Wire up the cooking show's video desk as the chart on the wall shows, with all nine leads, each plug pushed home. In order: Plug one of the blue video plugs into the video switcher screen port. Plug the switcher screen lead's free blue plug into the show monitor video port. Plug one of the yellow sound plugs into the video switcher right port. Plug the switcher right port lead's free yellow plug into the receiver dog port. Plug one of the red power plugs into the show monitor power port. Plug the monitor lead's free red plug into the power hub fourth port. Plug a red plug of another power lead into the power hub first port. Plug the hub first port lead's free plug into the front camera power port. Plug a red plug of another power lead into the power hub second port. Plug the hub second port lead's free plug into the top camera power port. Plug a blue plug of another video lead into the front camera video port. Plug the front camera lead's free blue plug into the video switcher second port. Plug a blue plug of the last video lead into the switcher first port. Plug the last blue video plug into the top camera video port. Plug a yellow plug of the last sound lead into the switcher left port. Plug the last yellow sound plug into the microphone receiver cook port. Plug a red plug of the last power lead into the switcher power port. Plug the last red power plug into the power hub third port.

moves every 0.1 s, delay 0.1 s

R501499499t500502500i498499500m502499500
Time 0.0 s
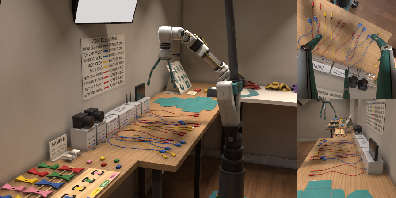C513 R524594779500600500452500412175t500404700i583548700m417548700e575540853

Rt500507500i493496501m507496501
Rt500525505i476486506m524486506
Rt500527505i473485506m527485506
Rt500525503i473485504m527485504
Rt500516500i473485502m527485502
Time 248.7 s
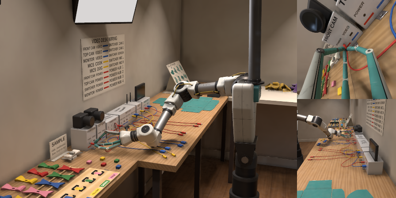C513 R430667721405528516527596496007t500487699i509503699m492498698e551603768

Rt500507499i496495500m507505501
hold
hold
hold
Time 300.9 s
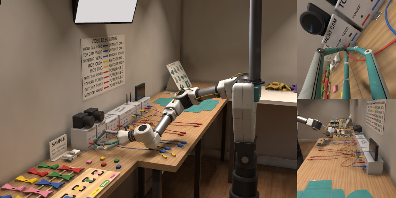C513 R429666721409531528529595491006t500487700i507503700m494504699e552613764

R498501499
hold
R498500501
hold
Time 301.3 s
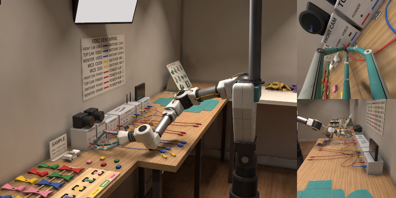C513 R429667720409531528529595491006t500486700i506503700m494503699e552613764

R498498502m502500500
R497497502
R497497501m503498500
R497497500m504496499
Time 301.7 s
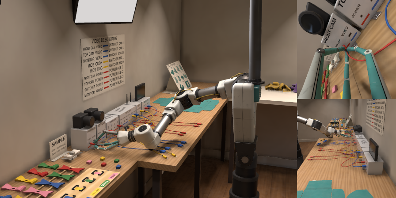C513 R429667721409531528529595491006t500487700i506504701m494505700e552613764

Rt500503499i498493499m505494498
Rm505492497
hold
hold
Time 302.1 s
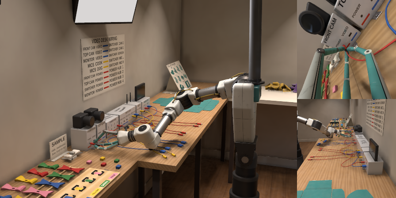C513 R429666721409531528529595491006t500487700i507504701m494504700e552613764

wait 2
R497498500m501499499
R497497499
Rm501498499
R497496500m503496498
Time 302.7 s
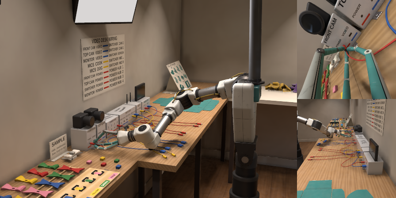C513 R429666721409531528529595491007t500487700i507504701m493505700e552613764

R498497501m504495498
R498498502m505494498
hold
R498500502
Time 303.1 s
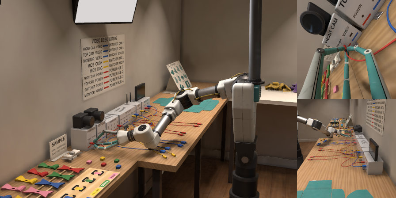C513 R429666720409531528529595491007t500487700i508503701m494504699e552613764

R498500501i497496499m501499501
R497500500i497497499m501498501e498497499
R497499500m502497500
R498498501i497497498m503495499
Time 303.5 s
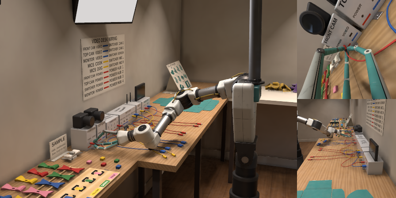C513 R429666720409531528529595491008t500487700i509503702m493505700e551613764

R498497502i497498498m504493498
Rt500502500m505491497
hold
hold
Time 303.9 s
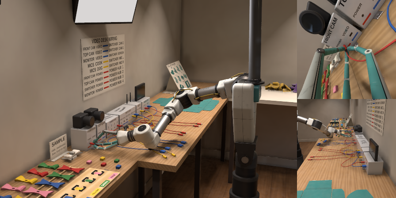C513 R429666720409531527529595491008t500487700i509504701m494505700e551612764

hold
Rt500496499i505503499m496503499
Rt500496498
Rt500496498i505503499m496503499
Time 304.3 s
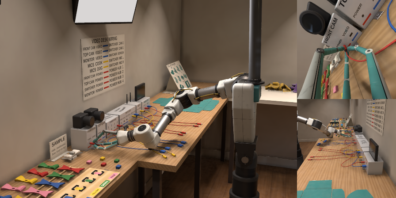C513 R428666721409531528529595491012t500485699i511504700m492506699e551612764

Rt500493501i506503501m494503500
Rt500495502i504502501m493504501
Rt500498501i502502500m494502501
Rt500501500i500502499
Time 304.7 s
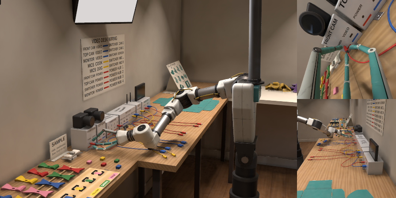C513 R428666721409530528529595491027t500478700i517508701m485510699e551612764

Rt500502499
hold
Rt500501500
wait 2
R504500497501502502500
R506501496501504503500
R509502494502505505500
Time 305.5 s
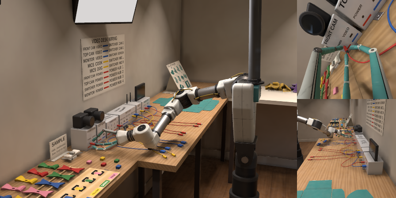C513 R428666721409530528529595491027t500480700i517510700m483510699e551612763

R509500494502505505500
R507500495502504504500
R504499497
hold
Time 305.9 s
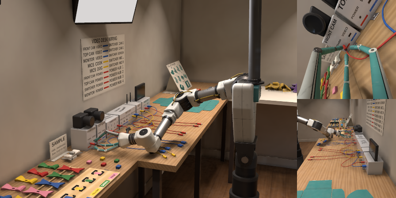C513 R431666720409525533524597491027t500480700i517510700m483510699e550616761

hold
hold
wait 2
Rt500513500i489494500m512493500
Rt500517498i476486490m524486490
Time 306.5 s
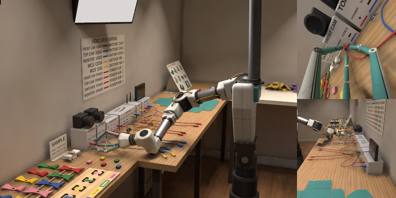C513 R431666720409524535523597492027t500480700i517510700m483510699e550616760

Rt500515498i476486490m524486490
Rt500509498i481490490m519489490
Rt500516496i476489488m524489488
Rt500522493
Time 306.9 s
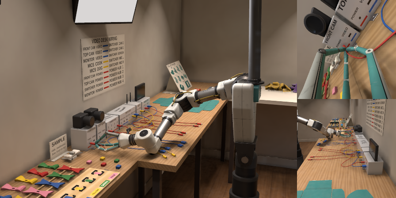C513 R431666720409524535522597492002t500491700i506502697m494502697e550616760

Rt500524491
Rt500527488
Rm523487488
Rt500527488i477487488
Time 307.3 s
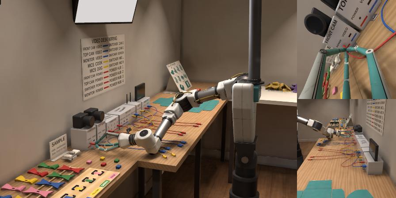C513 R431666720409524535522597492001t500494700i506504697m494504697e550616760

hold
hold
R501498498
R500497498
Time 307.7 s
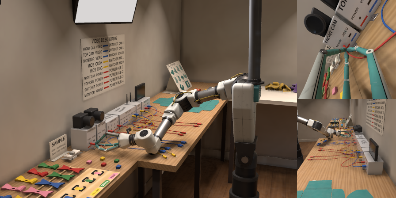C513 R431666720409524535522597492001t500495700i506504697m494504697e550616760

R498497498
R497497500
R495498501
R494498503
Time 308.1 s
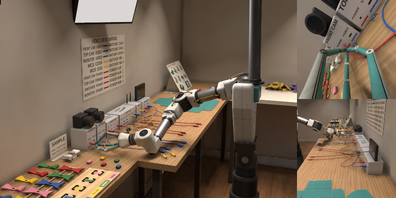C513 R431666720409524534522597492001t500495700i506505697m494504697e550616760

hold
Rt500505497
Rt500507496
Rt500510494
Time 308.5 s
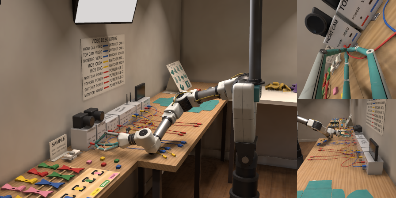C513 R430666720409524534523597492001t500494699i506504697m494503697e550616760

R496498503t500517492i477489489m524489488
Rt500522491
Rt500523492
R496498503
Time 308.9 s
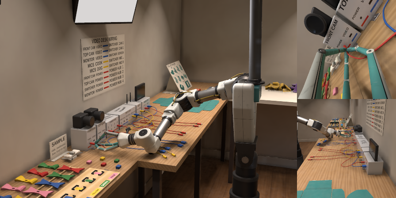C513 R430666720409524534523597492001t500495698i506505696m494504697e550616760

R494499504
R493499505
R492499506
R490498507t500503500
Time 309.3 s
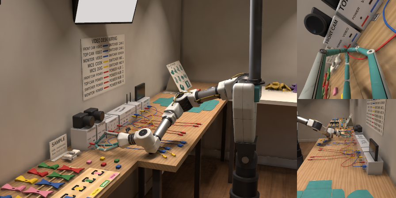C513 R430666720409524534523597492002t500497698i506507697m494506697e550616760

R489498508t500505500
R488498510t500507500
R488498509t500512497
Rt500516495
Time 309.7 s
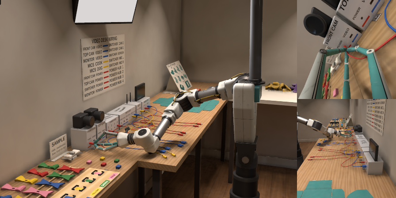C513 R429665721409524534523597492001t500495699i506505696m493504697e550616760

R490499509t500518493
R491500508
R493500506
R495501504
R497501503
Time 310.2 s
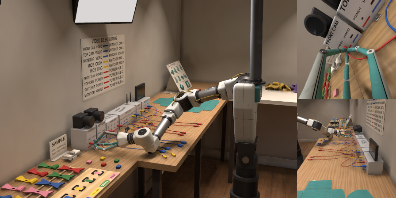C513 R429665721409524534523597492001t500496699i506506696m493505697e550616760

R498501502
hold
hold
Rt500496500i483490492m518490491
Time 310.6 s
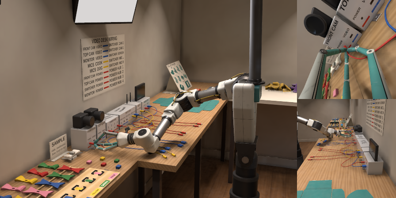C513 R429665721409524534522597492001t500495699i506506696m493505697e550616760

Rt500485501i512507499m487508500
Rt500487499i509506497m489507498
Rt500488498i509509497m490510498
Rt500484499i508505502m494504501
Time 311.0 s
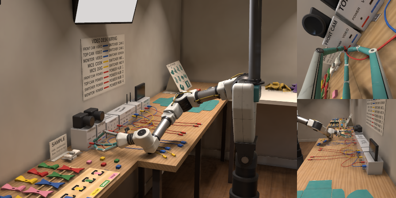C513 R428666722409524535523597492020t500483699i512509694m486509696e550616760

Rt500480501i504501505m499500504
Rt500484502i501497505
Rt500493501i498497503m502498502
Rm502498501
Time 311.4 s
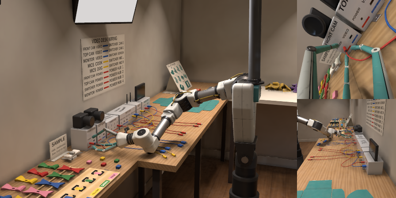C513 R428666722409524535523597492042t500461699i519512698m481512698e550616760

Rm501499501
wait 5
R501499498
hold
hold
R506490497498502496500
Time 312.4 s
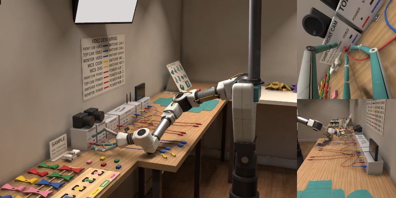C513 R428666722409524535523597492041t500460700i517510699m483510700e550616760

R513479495496505491500
R524464496490516482500e490473500
R535458498484527473500e482468489
R544460504479537468500
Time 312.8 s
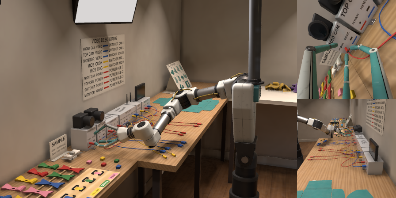C513 R433660722416537541532593482041t500460700i517510699m483510700e549612761

R551468511475543468500
R557477522474548473500e487485483
R560483532473552479500e494477498
R563488541475554485500e503467516
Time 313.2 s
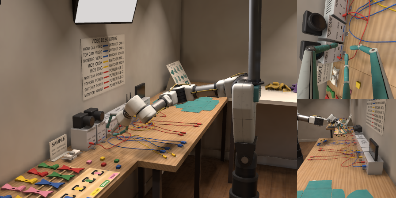C513 R451652728458572556541570441041t500460700i517510699m483510700e544604755

R565491547476555490500e513460533
R567495551478555495500e524455547
R568497554480555498500e535453555
R568499555482555501500e547451560
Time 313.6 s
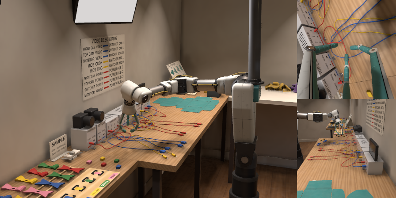C513 R474651743497588547501547412041t500460700i517510699m483510700e547593764

R569500556484555503500e556454560
R570502555486555506500e567470561
R570504555487555507500e576486559
R571506554489554508500
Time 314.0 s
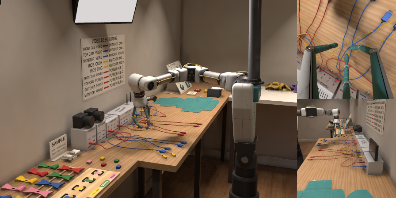C513 R498652760515595526447530421041t500460700i517510699m483510700e564578784

R571507554491555509500
R572508553494556509500
R572510552496557510500
R572511550498558510500
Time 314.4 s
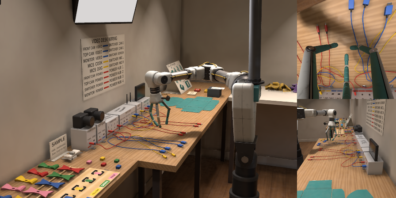C513 R520655777515599506408516465041t500460700i517510699m483510700e593579801

R571514547499559509500
R566518542501556507500
R557521536501550506500
R542523525502537504500
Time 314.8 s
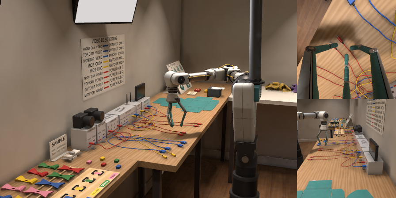C513 R542661792505600498404506528041t500460700i517510699m483510700e626583808

R527522516501525502500
R514515507501513501500
hold
hold
